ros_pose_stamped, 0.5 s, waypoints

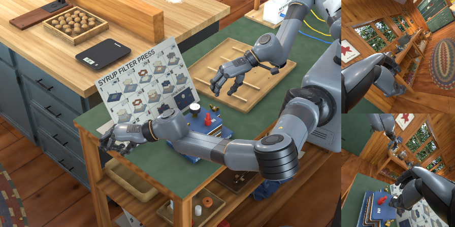R 424 64 256, 26 25 -94, 52 78 35, 40, tips 17 19 124, 26 75 125, 6 75 125, -13 40 67. L 545 506 269, 38 24 -89, -77 -45 -46, 40, tips 17 -18 124, 26 -75 125, 6 -75 124, -13 -40 66. Base. Camera -220 1238 1294, 46 -61 -65, -81 -58 -3
right_pose: {position: {x: 0.4242, y: 0.0643, z: 0.2564}, orientation: {x: 0.290, y: 0.940, z: 0.158, w: 0.087}}
right_gripper: {position: 0.0399}
right_thumb: {thumb_x: 0.0167, thumb_y: 0.0186, thumb_z: 0.1236}
right_index: {index_x: 0.0261, index_y: 0.0752, index_z: 0.1245}
right_middle: {middle_x: 0.0056, middle_y: 0.0747, middle_z: 0.1247}
right_ring: {ring_x: -0.0131, ring_y: 0.0399, ring_z: 0.0667}
left_pose: {position: {x: 0.5445, y: 0.5059, z: 0.2690}, orientation: {x: -0.845, y: 0.480, z: -0.110, w: 0.207}}
left_gripper: {position: 0.0402}
left_thumb: {thumb_x: 0.0171, thumb_y: -0.0180, thumb_z: 0.1236}
left_index: {index_x: 0.0261, index_y: -0.0747, index_z: 0.1250}
left_middle: {middle_x: 0.0056, middle_y: -0.0747, middle_z: 0.1244}
left_ring: {ring_x: -0.0131, ring_y: -0.0402, ring_z: 0.0663}
base: {forward: 0.0000, left: 0.0000, turn_left: 0.000}

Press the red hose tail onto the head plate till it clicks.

finished: true
